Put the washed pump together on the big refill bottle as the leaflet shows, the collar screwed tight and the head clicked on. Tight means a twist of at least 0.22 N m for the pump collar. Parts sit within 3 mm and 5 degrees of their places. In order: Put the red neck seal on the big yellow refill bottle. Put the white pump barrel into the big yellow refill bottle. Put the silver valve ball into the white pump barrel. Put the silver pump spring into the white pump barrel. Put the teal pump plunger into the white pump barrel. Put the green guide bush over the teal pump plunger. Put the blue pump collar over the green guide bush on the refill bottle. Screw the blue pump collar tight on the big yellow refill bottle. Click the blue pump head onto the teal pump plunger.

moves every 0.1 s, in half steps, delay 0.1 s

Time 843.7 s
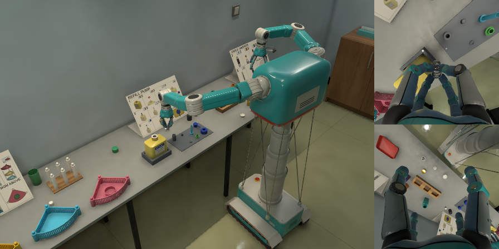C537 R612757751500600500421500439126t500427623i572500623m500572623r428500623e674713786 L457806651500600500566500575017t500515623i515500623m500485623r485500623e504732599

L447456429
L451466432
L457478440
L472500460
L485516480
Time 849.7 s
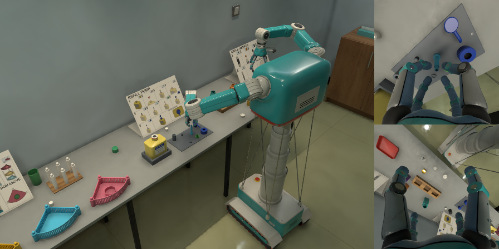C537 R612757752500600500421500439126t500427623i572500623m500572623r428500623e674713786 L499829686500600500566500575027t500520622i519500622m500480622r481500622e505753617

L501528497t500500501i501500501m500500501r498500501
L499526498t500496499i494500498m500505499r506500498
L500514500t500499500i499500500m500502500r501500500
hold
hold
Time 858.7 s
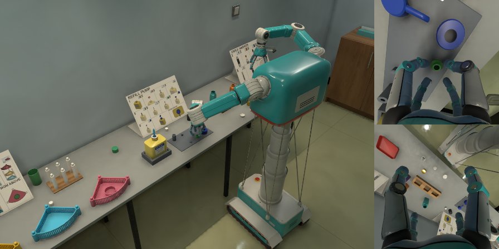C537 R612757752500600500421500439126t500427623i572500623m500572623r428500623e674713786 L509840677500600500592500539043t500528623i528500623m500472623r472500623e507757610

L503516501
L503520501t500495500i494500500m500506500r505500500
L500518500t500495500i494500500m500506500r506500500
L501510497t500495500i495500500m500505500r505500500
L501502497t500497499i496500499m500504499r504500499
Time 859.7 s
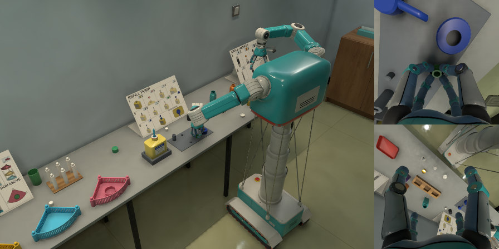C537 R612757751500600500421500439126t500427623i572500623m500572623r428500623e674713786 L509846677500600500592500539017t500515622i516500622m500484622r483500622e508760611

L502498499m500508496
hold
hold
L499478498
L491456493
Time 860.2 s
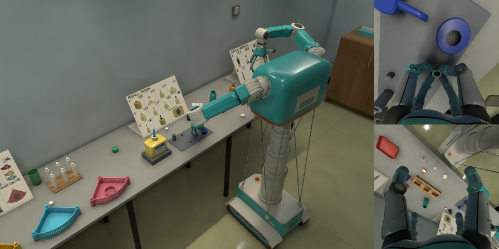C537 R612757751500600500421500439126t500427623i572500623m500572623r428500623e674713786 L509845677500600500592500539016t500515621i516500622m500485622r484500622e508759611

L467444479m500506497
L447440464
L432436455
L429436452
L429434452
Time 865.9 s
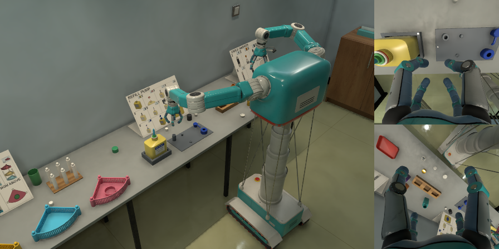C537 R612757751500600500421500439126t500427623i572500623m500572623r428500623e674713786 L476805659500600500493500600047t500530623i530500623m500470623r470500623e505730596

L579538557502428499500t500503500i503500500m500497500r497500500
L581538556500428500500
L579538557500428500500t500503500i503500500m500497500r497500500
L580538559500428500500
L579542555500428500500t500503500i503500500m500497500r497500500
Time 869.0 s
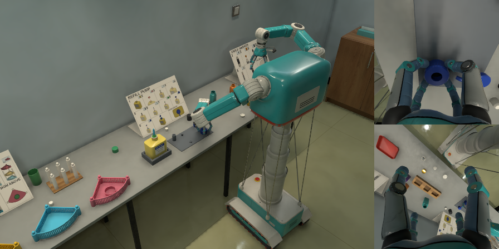C537 R612757751500600500421500439126t500427623i572500623m500572623r428500623e674713786 L520846690500600500400500495044t500529623i528500623m500471623r471500623e512769621

Lt500485494i479500491m500521492r520500491
Lt500486495
L499492498m500519493r519500493
L497470497500492500500
L490446491500480500500
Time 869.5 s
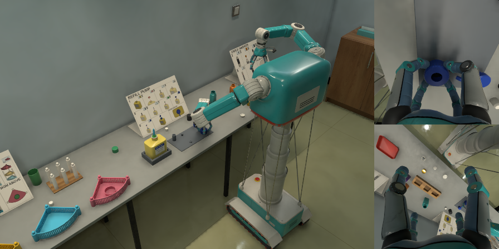C537 R612757752500600500421500439126t500427623i572500623m500572623r428500623e674713786 L519843690500600500400500492041t500527623i527500623m500472622r472500622e512768620

L469436474502464499500
L443434455502448499500
L430436445500442500500
L425440443500442500500
L423442444500442500500
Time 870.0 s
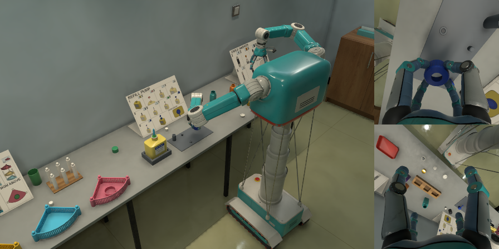C537 R612757751500600500421500439126t500427623i572500623m500572623r428500623e674713786 L503827678500600500414500448041t500527623i527500623m500472622r472500623e508757607

L422444442500444500500
L424444441500444500500
L422444442501444502500
L424444441501444502500
L425442443500444500500
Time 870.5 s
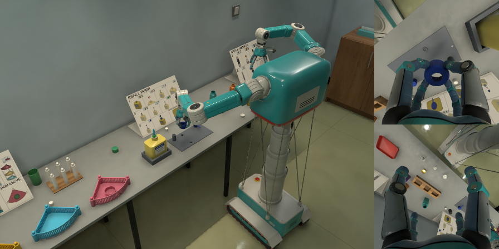C537 R612757751500600500421500439126t500427623i572500623m500572623r428500623e674713786 L481812663500600500454500411041t500527623i527500623m500472622r472500623e507744596

L425444443500444500500
L422444442500442500500
L422444442501444502500
L422442442501444502500
L424442441500442500500
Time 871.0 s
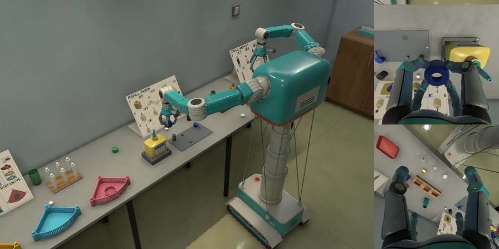C537 R612757751500600500421500439126t500427623i572500623m500572623r428500623e674713786 L459798647500600500507500400041t500527623i527500623m500472622r472500623e507735593

L427448442502442499500
L434464448501446502500
L447486460501450502500
L470514476500466500500
L489538490498484501500
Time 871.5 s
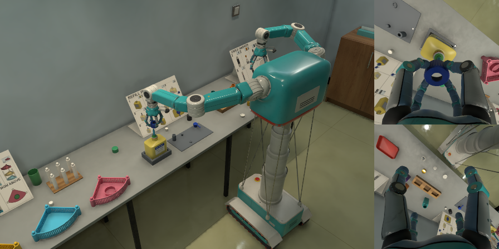C537 R612757751500600500421500439126t500427623i572500623m500572623r428500623e674713786 L443793635500600500552500415041t500527623i527500623m500472622r472500623e505734597

L498548496499494503500
L502550499
L500548500
L500542500500500500500
L499522498
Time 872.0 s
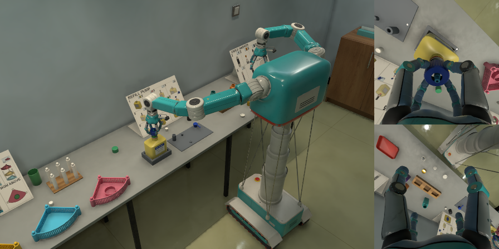C537 R612757752500600500421500439126t500427623i572500623m500572623r428500623e674713786 L443807635500600500555500416041t500527623i527500623m500472622r472500623e505741599

L502506499
hold
Li481499493r519499493
hold
L499502498
L501510497
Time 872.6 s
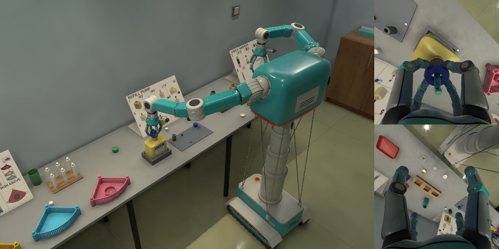C537 R612757751500600500421500439126t500427623i572500623m500572623r428500623e674713786 L443808635500600500555500416041t500527623i527500623m500472622r472500623e505742599

L501514497
L501514497i481499492r519499493
L500510500
L500508500
hold
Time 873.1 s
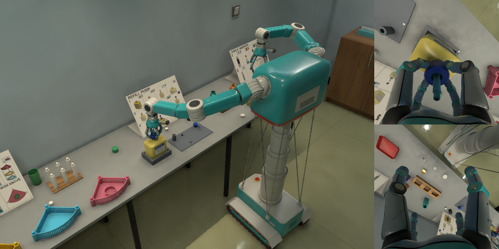C537 R612757751500600500421500439126t500427623i572500623m500572623r428500623e674713786 L443812635500600500555500416041t500527623i527500623m500472622r472500623e505744600

hold
Li481499492r519499492
Li481499492r519499492
L499498498500506500500i481499492r519499492
L499498498500538500500i481499492r519499492
L499498498500574500500i481499492r519499492
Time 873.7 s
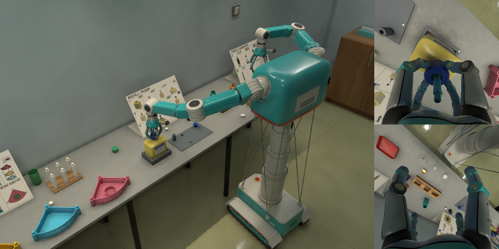C537 R612757752500600500421500439126t500427623i572500623m500572623r428500623e674713786 L443812635500600500544500410041t500527623i527500623m500472623r472500623e505744601

L499498498501590502500i481499492r519499492
L499500498499592503500i481498492r519498492
L502500499498592501500i481498492r519498492
L502500499500592500500i481498492r519498492
L499500498500590500500i481498492r519498492
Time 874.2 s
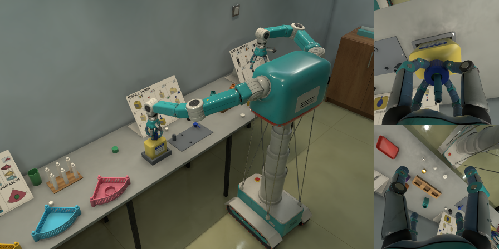C537 R612757752500600500421500439126t500427623i572500623m500572623r428500623e674713786 L443813635500600500460500408041t500527623i526500623m500472623r472500623e505743600

L499500498498592501500i481498492r519498492
L500500500498592501500i481498492r519498492
L500500500500592500500i481498492r519498492
R499496498 L501500497500592500500i481498492m499519492r519498492
L502500499500592500500i481498492m499519492r519498492
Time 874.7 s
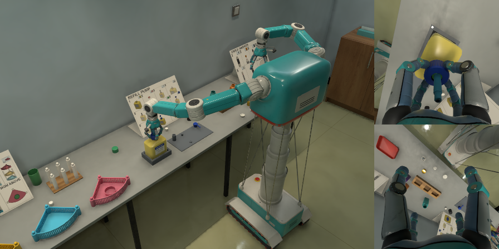C537 R612757751500600500421500439126t500427623i572500623m500572623r428500623e674713786 L443813635500600500402500481041t500527623i526500623m500472622r472500623e505742601

L502498499498592501500i481498492m499519492r519498492
L500500500498592501500i481498493m499519493r519498493
L499500498500592500500i481498493m499519493r519498493
L501500497500592500500t500486494i481498492r519498492
L501500497498592501500i481498492m499519492r519498492
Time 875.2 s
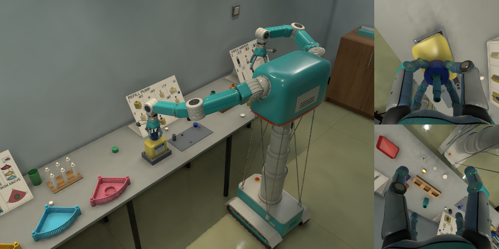C537 R612757751500600500421500439126t500427623i572500623m500572623r428500623e674713786 L443813635499600500417499556041t500527623i526500623m500472622r472500623e505742600

L501500497497592499500i481498492m499519492r519498492
L501500497497590499500i481498493m499519493r519498493
L501498497498592501500i481498493m499519493r519498493
L501498497500592500500i481498492m499519492r519498492
L501500497499592498500i481498492m499519492r519498493
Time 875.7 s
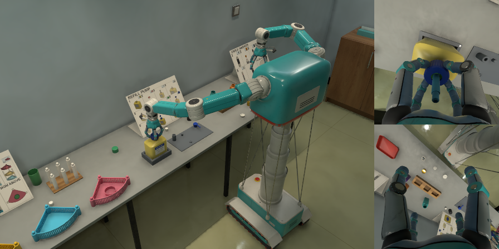C537 R612757751500600500421500439126t500427623i572500623m500572623r428500623e674713786 L443813635500600500500500600041t500527623i527500623m500472622r472500623e505741600

L499500498498592501500i481498492m499519493r519498493
L499500498498590501500i481498492m499519493r519498493
L500498496498592501500i481498492m499519492r519498492
L498498496498592501500i481498492m499519492r519498492
L498500496498592501500i481497492m499519492r519497493
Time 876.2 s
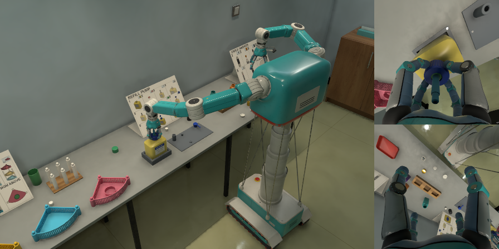C537 R612757752500600500421500439126t500427623i572500623m500572623r428500623e674713786 L443813635500600500571500571041t500527622i526500623m500472623r472500623e505741601

L501500497498592501500i481497492m499519492r519497493
L501498497498592501500i481497492m499519492r518497493
L498498496498592501500i481497492m499519492r519497493
L498498496498590501500i481497492m499519492r518497493
L499498498498588501500i481497492m499519492r518497493
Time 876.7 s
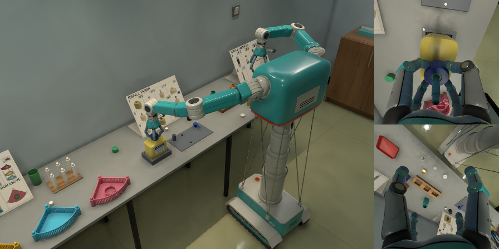C537 R612757752500600500421500439126t500427623i572500623m500572623r428500623e674713786 L443813635500600500600500491041t500526622i527500623m500472623r472500623e505741601

L499498498498562501500i481497492m499519492r519497493
Li481497492m499519492r519497493
Li481497492m499519492r519497493
Li481497492m499519492r519497493
Lt500488496i484497494m499517494r516497494
Lt500495498i493499498m500507498r507499498
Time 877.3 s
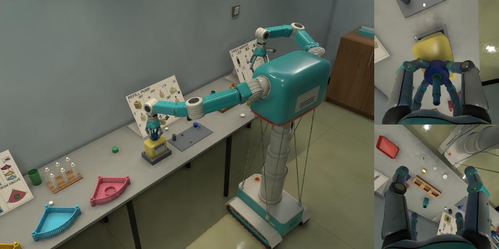C537 R612757752500600500421500439126t500427623i572500623m500572623r428500623e674713786 L443813635500600500594500465041t500527623i527500623m500472623r472500623e505740601

Lt500501500i501500500m500499500r499500500
Lt500502500i502500500m500498500r498500500
Lt500503500i502500500m500497500r497500500
Lt500504500i503500500m500496500r496500500
Lt500505500i506500500m500496500r496500500
Lr497500500
Li503500500r498500500
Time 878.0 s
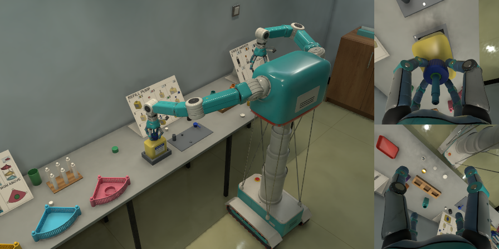C537 R612757751500600500421500439126t500427623i572500623m500572623r428500623e674713786 L443813635500600499594500465053t500533623i533500623m500467623r467500623e505741601

Lm500499500
L500498500502498499500
L500498500502464499500
L502496499502420499500
L502496499500398500500
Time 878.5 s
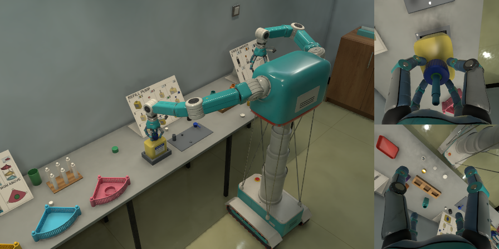C537 R612757751500600500421500439126t500427623i572500623m500572623r428500623e674713786 L443813635500600500600500494055t500534623i535500623m500466623r466500623e505741601

L502496499501394502500
L500496500503392501500
L501496497502392499500i499500500
L502496499502392499500
L500496500502394499500
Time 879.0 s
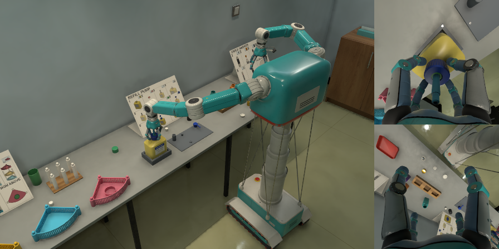C537 R612757751500600500421500439126t500427623i572500623m500572623r428500623e674713786 L443813635500600500557500582055t500534623i534500623m500466623r466500623e505741601

L499496498502392499500
L502496499500392500500
L502496499500392500500
L501496497501394502500
L501498497503392501500
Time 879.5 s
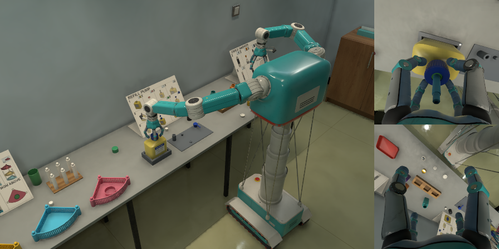C537 R612757751500600500421500439126t500427623i572500623m500572623r428500623e674713786 L443813635500600500450500586055t500534623i534500623m500466623r466500623e505740601

L501498497502392499500e502508499
L500496500502394499500
L500496500502394499500
L500494500500394500500
L502496499500392500500
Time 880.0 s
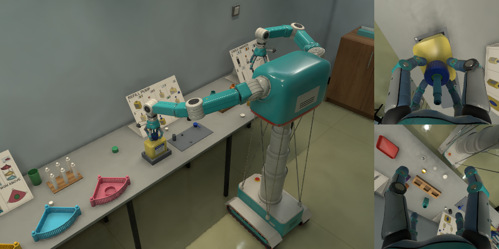C537 R612757751500600500421500439126t500427623i572500623m500572623r428500623e674713786 L443813635500600500400500502055t500534623i534500623m500466623r466500623e505741601

L502498499503392501500
L499496498503392501500
L499496498502392499500
L502496499502396499500t500499500i497500500m500502500r502500500
L502496499500420500500t500491500i495500500m500505500r505500500
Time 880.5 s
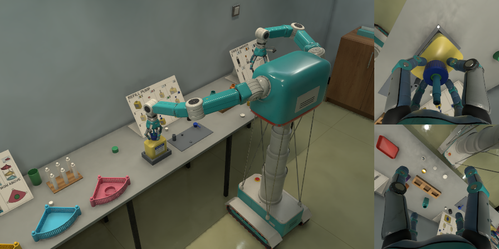C537 R612757751500600500421500439126t500427623i572500623m500572623r428500623e674713786 L443813635500600500437500422055t500534623i533500623m500466623r466500623e505741601

L501496497500450500500i495500500
L502498499502476499500t500496500i495500500m500505500r505500500
L502496499500498500500t500501500i495500500m500499500r505500500
L500496500500540500500i499500500r505500500
L500498500500584500500t500495499i493500498m500507498r506500498
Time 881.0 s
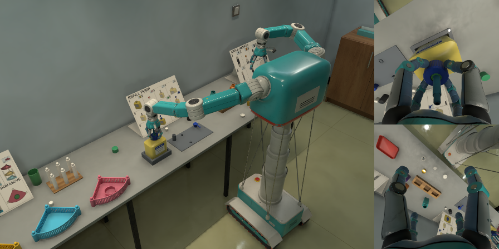C537 R612757751500600500421500439126t500427623i572500623m500572623r428500623e674713786 L443813635500600500446500416047t500528623i529500624m500468623r472500623e505741601

L502498499498606501500t500490497i485500494m500516495r513500495
L501496497498610501500t500486495i479500491m500522492r519500492
L501496497498610501500m500520493r519500492
L502496499498610501500m500519493
L502496499498610501500
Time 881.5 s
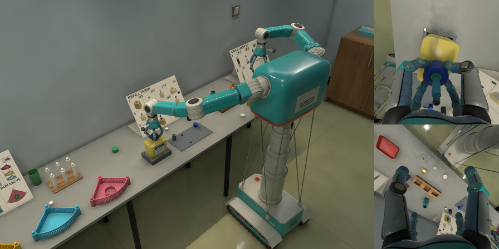C537 R612757751500600500421500439126t500427623i572500623m500572623r428500623e674713786 L443813635500600500400500503041t500526622i528500623m500471622r473500622e505741601

L499496498498610501500
L499496498498610501500
L501498497498610501500
L501498497498608501500
L501496497498610501500
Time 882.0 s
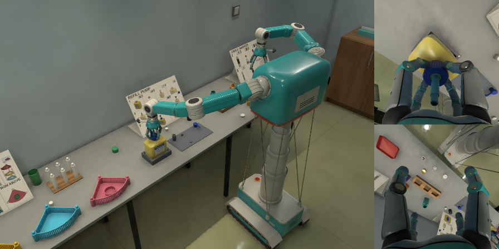C537 R612757752500600500421500439126t500427623i572500623m500572623r428500623e674713786 L443813635500600500453500588041t500526622i528500623m500471622r473500622e505741601

L501498497498610501500
L499498498498610501500
L499498498498612501500
L499498498498612501500
L501498497498610501500
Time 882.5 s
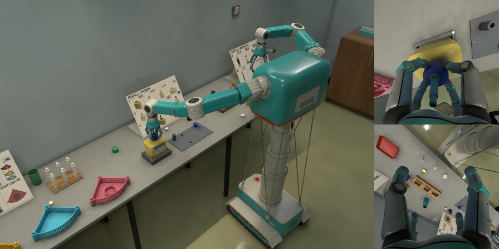C537 R612757751500600500421500439126t500427623i572500623m500572623r428500623e674713786 L443814635500600500554500584041t500525622i528500623m500471623r473500622e504740601

L499498498498610501500
L499498498499610503500
L499498498499610503500
L499498498498610501500
L500498500498608501500
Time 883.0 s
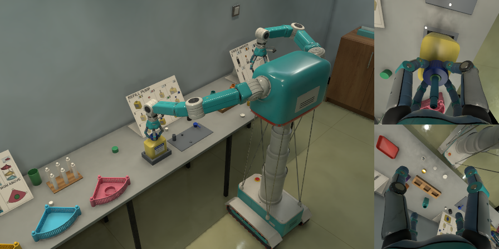C537 R612757751500600500421500439126t500427623i572500623m500572623r428500623e674713786 L443814635500600500599500486041t500525622i528500623m500471623r473500622e504740601

L500498500500574500500
hold
L500496500501504502500
hold
hold
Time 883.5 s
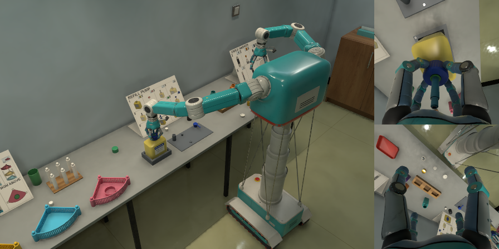C537 R612757751500600500421500439126t500427623i572500623m500572623r428500623e674713786 L443814635500600501593500464041t500525622i528500623m500471623r473500622e504740601

Lt500489496i483500494m500517494r515500495
Lt500496498i493500498m500507498r506500498
Lt500501500i501500500m500499500r499500500
Lt500502500i502500500m500498500r498500500
Lt500503500i503500500m500497500r497500500
Lt500504500i503500500m500496500r497500500
Lt500506500i504500500r495500500
Lt500505500
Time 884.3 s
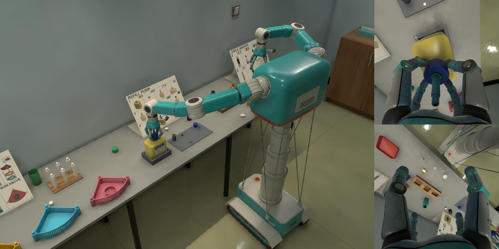C537 R612757751500600500421500439126t500427623i572500623m500572623r428500623e674713786 L443814635500600501593501464052t500532623i532500623m500467623r469500623e504740601

hold
Lr498500500
L502496499500498500500
L502496499500464500500
L501498497502420499500
L499496498502398499500e501508502
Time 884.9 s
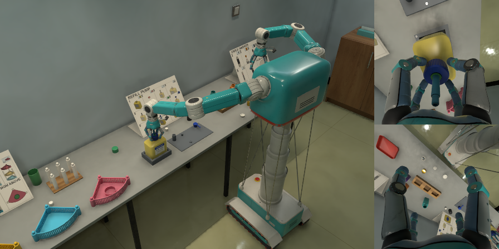C537 R612757751500600500421500439126t500427623i572500623m500572623r428500623e674713786 L443814635500600501600500494056t500535623i534500623m500466623r465500623e504740601

L500496500502394499500
L502498499502392499500
L502496499502392499500
L502494499502392499500t500497500i495500499m500505499r505500499
L500494500502394499500t500500501i501500500m500500501r500500501
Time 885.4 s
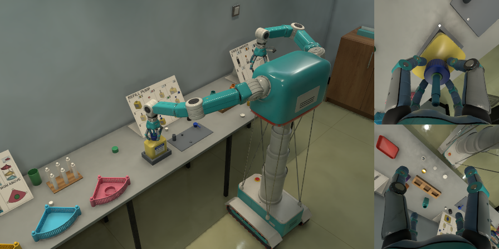C537 R612757751500600500421500439126t500427623i572500623m500572623r428500623e674713786 L443814635500600501557500582054t500534623i533500623m500466623r466500623e505741601

L500496500502392499500i501500500m500499500r499500500
L502498499502392499500t500501500
L502496499500392500500m500499500r499500500
L501496497500392500500
L502496499502392499500
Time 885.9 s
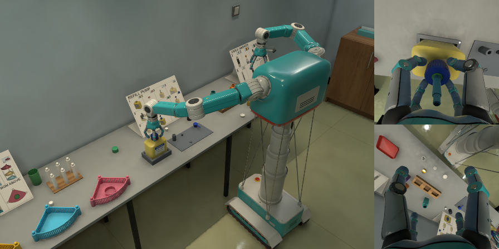C537 R612757751500600500421500439126t500427623i572500623m500572623r428500623e674713786 L443814635500600500468500595055t500534623i534500623m500466623r465500623e505741601

L502496499502392499500
L499496498502394499500r501500500
L499496498502394499500
L502496499502394499500e500510500
L502496499500394500500
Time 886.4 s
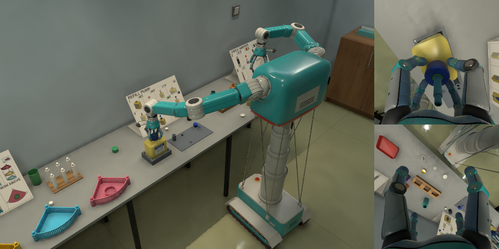C537 R612757751500600500421500439126t500427623i572500623m500572623r428500623e674713786 L443813635500600501401500512056t500535623i534500623m500465623r466500623e505742601

L502498499500392500500
L502496499502392499500
L502496499502392499500
L500496500502394499500t500498500i498500500m500503500r502500500
L500496500500420500500t500490500i495500500m500505500r505500500
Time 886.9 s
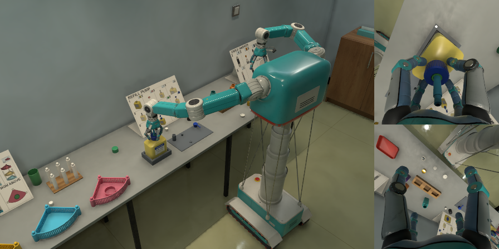C537 R612757751500600500421500439126t500427623i572500623m500572623r428500623e674713786 L443814635500600501438500421055t500534623i534500623m500466623r466500623e505742601

L502496499500450500500t500493500m500505500
L502498499500478500500i495500500m500505500r505500500
L501498497500498500500t500501500i495500500m500502500r505500500
L499496498500540500500t500499500i499500500r502500500
L499496498500584500500t500495499i493500498m500508498r507500498
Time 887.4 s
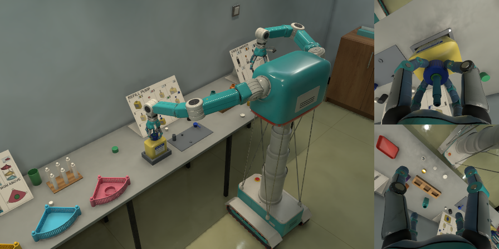C537 R612757751500600500421500439126t500427623i572500623m500572623r428500623e674713786 L443814635500600500453500412045t500528623i529500623m500470623r472500623e505742601

L502498499498606501500t500489496i485500494m500516494r514500494
L502498499498610501500t500486494i479500491m500522491r520500491
L501496497498610501500i481500492r519500492
L501496497500610500500m500520492r518500493
L499496498500610500500
